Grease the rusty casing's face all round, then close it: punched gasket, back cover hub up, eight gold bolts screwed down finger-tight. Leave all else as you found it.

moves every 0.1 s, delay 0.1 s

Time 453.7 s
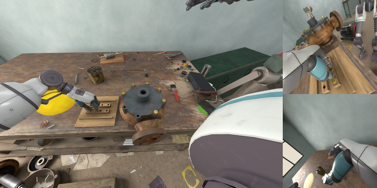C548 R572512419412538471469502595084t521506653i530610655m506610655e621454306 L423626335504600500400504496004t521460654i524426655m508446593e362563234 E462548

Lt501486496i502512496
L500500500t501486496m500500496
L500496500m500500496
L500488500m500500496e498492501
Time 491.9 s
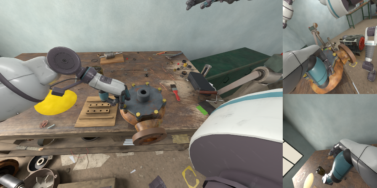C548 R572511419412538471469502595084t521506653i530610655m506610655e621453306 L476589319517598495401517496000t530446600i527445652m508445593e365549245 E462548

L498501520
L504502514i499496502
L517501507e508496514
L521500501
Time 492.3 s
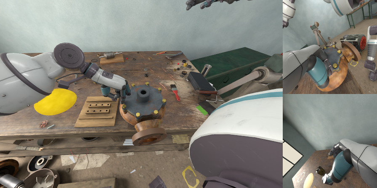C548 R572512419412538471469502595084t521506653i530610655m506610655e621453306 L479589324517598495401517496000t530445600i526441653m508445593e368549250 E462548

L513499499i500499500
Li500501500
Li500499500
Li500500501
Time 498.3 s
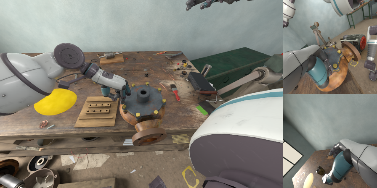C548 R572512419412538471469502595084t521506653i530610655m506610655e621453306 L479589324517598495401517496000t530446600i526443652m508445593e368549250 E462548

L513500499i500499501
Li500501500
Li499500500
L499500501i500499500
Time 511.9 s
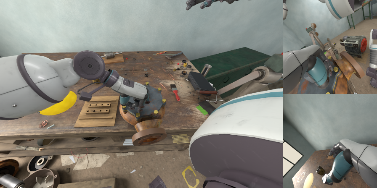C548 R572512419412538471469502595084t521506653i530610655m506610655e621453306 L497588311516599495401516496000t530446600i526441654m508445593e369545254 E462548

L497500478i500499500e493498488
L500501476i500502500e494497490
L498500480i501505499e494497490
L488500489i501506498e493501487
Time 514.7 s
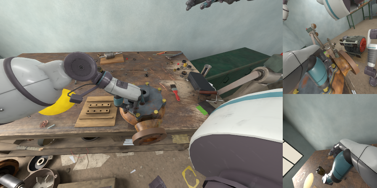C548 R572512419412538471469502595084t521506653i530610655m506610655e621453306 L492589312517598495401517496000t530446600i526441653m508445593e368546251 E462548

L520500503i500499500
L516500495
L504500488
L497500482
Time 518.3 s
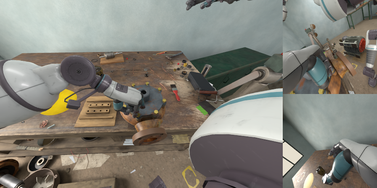C548 R572511419412538471469502595084t521506653i530610655m506610655e621453306 L492589308516599495401516496000t530447600i526444652m508445593e367545249 E462548

L501501517e506501509
L511502510i499496501e508500513
L520500504i500499500e510497516
L516500495i500501500e506497509
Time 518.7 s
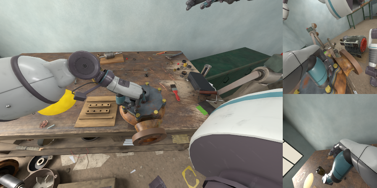C548 R572512419412538471469502595084t521506653i530610655m506610655e621453306 L496589313517598495401516496000t530446600i526440654m508445593e370545254 E462548

L504499488i500499500e497498496
L497500482i500499500e492500488
L497500478i500501500e491499487
L500500479e494498490
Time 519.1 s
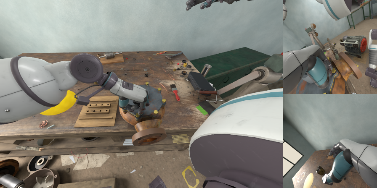C548 R572512419412538471469502595084t521506653i530610655m506610655e621453306 L497589307516599496401516496000t530445600i525433656m508445593e368544252 E462548

L500501482i501508498e495500492
L490500491i501508498e492501487
L480501497e489503482
L484499506i500501500
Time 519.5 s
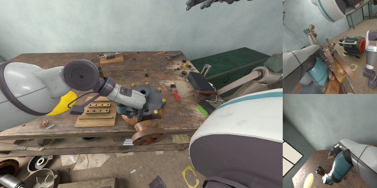C548 R572512419412538471469502595084t521506653i530610655m506610655e621453306 L493589302516599496401516496000t530445600i526442653m508445593e365544247 E462548

L496500511
L503500518
L502500521
L500500521i499497501
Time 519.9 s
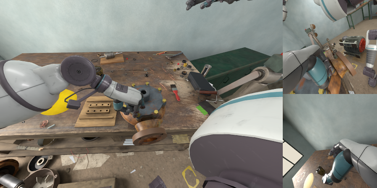C548 R572511419412538471469502595084t521506653i530610655m506610655e621453306 L492589308517599495401516496000t530447600i526444652m508445593e367545249 E462548

L501501517
L511501510i499497501e508497513
L520500503e510494516
L516500494i500501500e505495508
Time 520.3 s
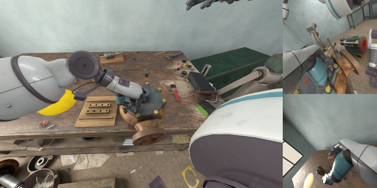C548 R572512419412538471469502595084t521506653i530610655m506610655e621453306 L496589313516599495401516496000t530446600i526439654m508445593e370545254 E462548

L504500488e497499496
L497500483e493499489
L497500479e492499488
L500501478i500503499e494499490
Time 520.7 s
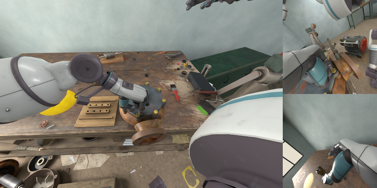C548 R572512419412538471469502595084t521506653i530610655m506610655e621453306 L497589307516599496401516496000t530445600i524432656m508445593e368544252 E462548

L500501481i502509497e494500491
L489500490i502509497e491501486
L479500497i501504499e490503482
L484500506i500502500e494503490
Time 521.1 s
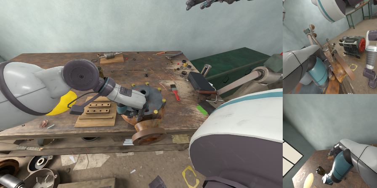C548 R572512419412538471469502595084t521506653i530610655m506610655e621453306 L493589302516599496401516496000t530445600i526442653m508445593e365544247 E462548

L497500512i499499500e502501504
L504501518e507501513
L502500521i500498501e508501513
L499500520e506502510
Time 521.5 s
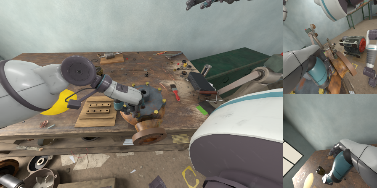C548 R572512419412538471469502595084t521506653i530610655m506610655e621453306 L492589308516599495401516496000t530445600i527445651m508445593e367545250 E462548

L499500516e505501508
L510501509e508499512
L520501503e511498516
L516500495e506497509
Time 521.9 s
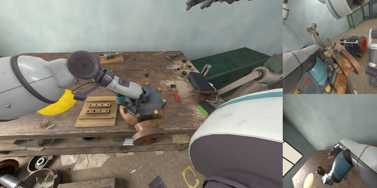C548 R572512419412538471469502595084t521506653i530610655m506610655e621453306 L496589313517598495401516496000t530446600i526440654m508445593e370545254 E462548

L504500489e497498496
L497500482e492499488
L498500478i500501500e492499488
L500500478e494499491
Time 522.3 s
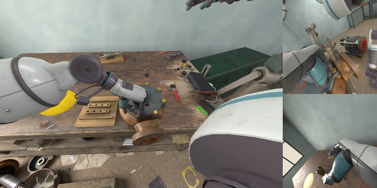C548 R572512419412538471469502595084t521506653i530610655m506610655e621454306 L497589307517599496401516496000t530445600i525433656m508445593e368544252 E462548

L500501482i500506498e495499492
L489500490i501507498e493501487
L479500498i500503499e490502482
L484501506i500501500e494503490
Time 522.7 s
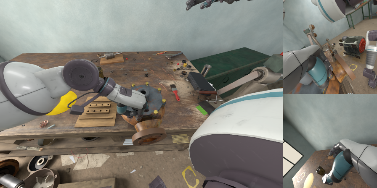C548 R572512419412538471469502595084t521506653i530610655m506610655e621454306 L493589302516599496401516496000t530446600i526441653m508445593e365544247 E462548

L497500512
L504500517
L502500521
L499500521i499497501
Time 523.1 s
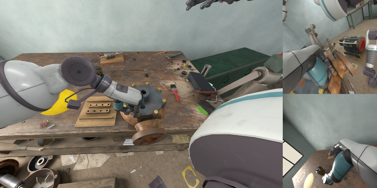C548 R572512419412538471469502595084t521506653i530610655m506610655e621453306 L492589308517599495401516496000t530447600i526444652m508445593e367545249 E462548

L500501517
L511501510i500497501e508498513
L521500504i500499500e510495517
L519500500i500501500e508495513
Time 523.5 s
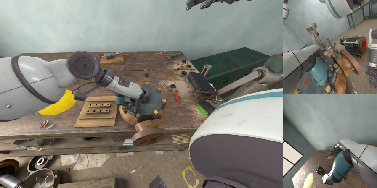C548 R572512419412538471469502595084t521506653i530610655m506610655e621453306 L496589313517598495401516496000t530446600i526440654m508445593e370545255 E462548

hold
hold
hold
hold
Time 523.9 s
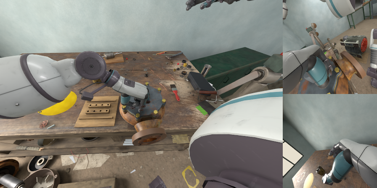C548 R572512419412538471469502595084t521506653i530610655m506610655e621453306 L498589313516599495401516496000t530446600i526441654m508445593e371544256 E462548

hold
L501498500
L501494501
L500489501
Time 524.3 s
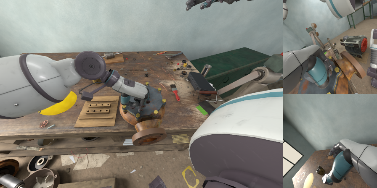C548 R572512419412538471469502595084t521506653i530610655m506610655e621453306 L498588313517599495401516496000t530446600i526441654m508445593e371544256 E462548

L502486501
L511489501
L523494503e513492518
L538497505e522490529
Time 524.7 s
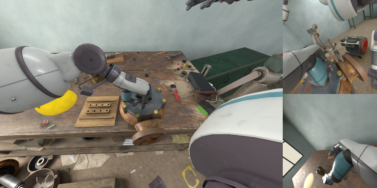C548 R572512419412538471469502595084t521506653i530610655m506610655e621453306 L502584314517599495401516496000t530446600i526441654m508445593e374541260 E462548

L547498506e527490534
L540503505e525495529
L526506504e515499517
L511505502e508502508
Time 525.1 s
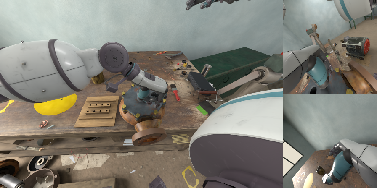C548 R572512419412538471469502595084t521506653i530610655m506610655e621453306 L517584316516599495401516496000t530446600i526440654m508445593e383538271 E462548

Le502502502
L499501499
hold
hold
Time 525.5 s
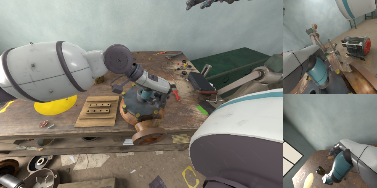C548 R572511419412538471469502595084t521506653i530610655m506610655e621453306 L518585316516599495401516496000t530446600i526440654m508445593e384539272 E462548

hold
hold
L500504501
L500509501
